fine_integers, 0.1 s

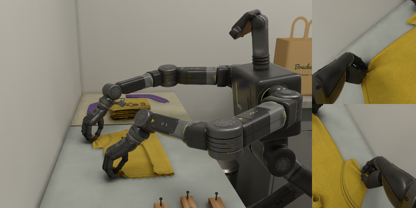R 718 -128 14, 2 0 -100, 81 59 2, 0, tips 17 49 118, 21 62 124, 4 60 123, -12 61 122, -28 63 109. L 623 164 13, 2 0 -100, -100 -7 -2, 0, tips 17 -51 117, 21 -58 123, 4 -59 123, -13 -60 122, -28 -62 109. Base. Camera 607 1147 587, -12 -94 -31, -99 12 1
71805,-12785,1379,14166,27836,154,0,1712,4873,11798,2102,6222,12441,384,6037,12333,-1227,6140,12174,-2765,6343,10938,62279,16356,1287,-22825,21318,-212,0,1653,-5132,11705,2097,-5828,12341,397,-5929,12277,-1270,-6010,12152,-2792,-6191,10927,0,0,0

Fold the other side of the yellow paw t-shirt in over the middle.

71595,-13006,1052,14185,27845,113,98,1612,4073,12198,2102,5922,12441,384,6137,12433,-1227,6240,12174,-2765,6443,10938,62001,16360,964,-22836,21340,-166,0,1653,-4832,11905,2097,-5328,12241,397,-5729,12377,-1270,-5610,12152,-2788,-5911,10927,-9,1,-1
